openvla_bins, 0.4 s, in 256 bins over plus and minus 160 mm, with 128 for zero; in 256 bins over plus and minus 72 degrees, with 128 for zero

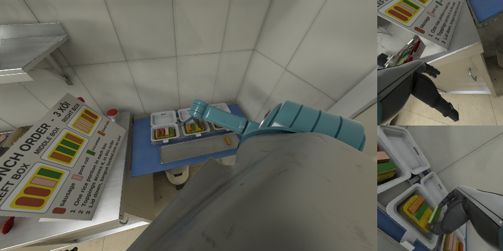R 52 -23 735, 24 59 77, -21 -74 64, 32, tips 15 13 125, 15 77 125, 6 44 64. L -342 448 389, 0 65 76, 74 51 -44, 96, tips 15 12 123, 21 -106 124, 4 -106 125. Base. Head -48 49. Camera 628, 0 -65 -76

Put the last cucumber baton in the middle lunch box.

127 139 141 128 129 127 44 129 128 128 128 128 128 128 128 128 128 128 128 128 128 128 255 128 128 128 128 128 128 128 128 128 128 128 128 128 128
